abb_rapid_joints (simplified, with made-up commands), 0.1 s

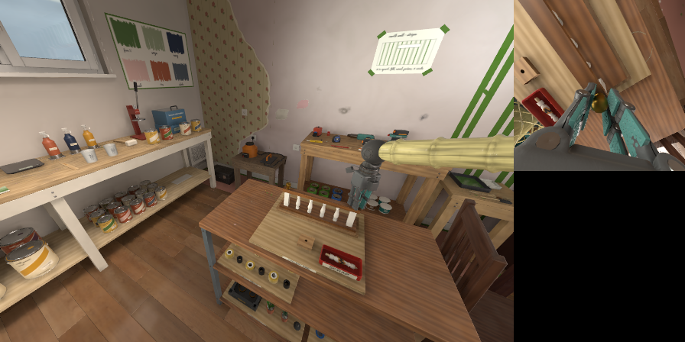R joints 125 33 48 92 -59 -70 12, 813 -187 949, 0 1 -100, 50 -86 -1, 23. Torso joints 532. Camera 136 28 1408, 83 28 -47, 32 -95 0
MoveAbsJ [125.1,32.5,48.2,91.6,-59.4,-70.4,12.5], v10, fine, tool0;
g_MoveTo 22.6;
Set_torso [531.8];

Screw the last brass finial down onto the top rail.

MoveAbsJ [126.9,30.8,44.9,91.2,-56.5,-68.7,34.9], v150, fine, tool0;
g_MoveTo 17.5;
